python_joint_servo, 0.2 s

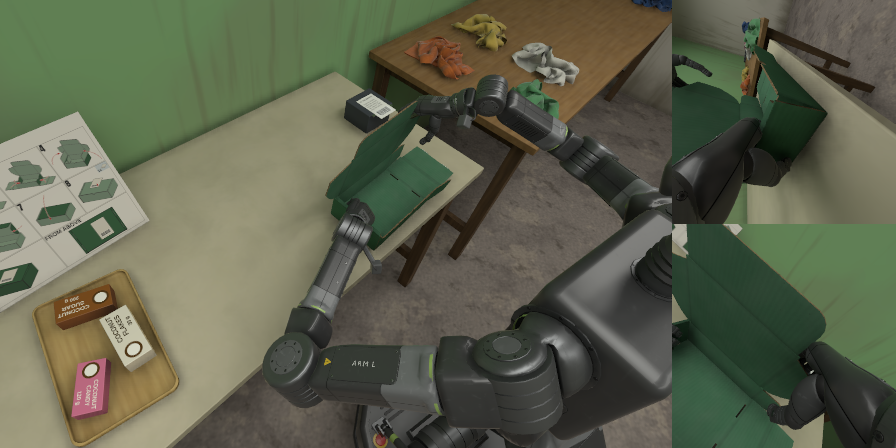R joints 66 40 -51 96 55 -65 19, 600 -153 979, 18 10 -98, 87 44 21, 52, tips 15 13 124, 22 79 125, 4 81 125, -13 81 122, -28 83 109. L joints 51 40 -66 103 45 -42 -29, 527 86 809, 56 6 -83, -18 98 -5, 3, tips 15 -47 121, 21 -65 124, 5 -65 125, -12 -64 121, -28 -65 109. Torso joints 272. Base. Camera 62 534 1644, 46 -40 -79, -55 -83 10
right.servo_j([1.153, 0.690, -0.883, 1.675, 0.963, -1.133, 0.330])
right.gripper.move(0.052)
right.move_thumb(0.015, 0.013, 0.124)
right.move_index(0.022, 0.079, 0.125)
right.move_middle(0.004, 0.081, 0.125)
right.move_ring(-0.013, 0.081, 0.122)
right.move_little(-0.028, 0.083, 0.109)
left.servo_j([0.886, 0.698, -1.148, 1.795, 0.789, -0.729, -0.509])
left.gripper.move(0.003)
left.move_thumb(0.015, -0.047, 0.121)
left.move_index(0.021, -0.065, 0.124)
left.move_middle(0.005, -0.065, 0.125)
left.move_ring(-0.012, -0.064, 0.121)
left.move_little(-0.028, -0.065, 0.109)
torso.move(0.272)
base.move(0.000, 0.000, 0.000)

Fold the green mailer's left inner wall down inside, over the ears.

right.servo_j([1.155, 0.687, -0.887, 1.671, 0.961, -1.135, 0.327])
right.move_index(0.021, 0.078, 0.125)
right.move_ring(-0.012, 0.081, 0.122)
right.move_little(-0.028, 0.082, 0.109)
left.servo_j([0.853, 0.688, -1.133, 1.810, 0.685, -0.720, -0.462])
left.gripper.move(0.000)
left.move_thumb(0.020, -0.075, 0.105)
left.move_index(0.020, -0.052, 0.120)
left.move_middle(0.004, -0.050, 0.119)
left.move_ring(-0.012, -0.059, 0.119)
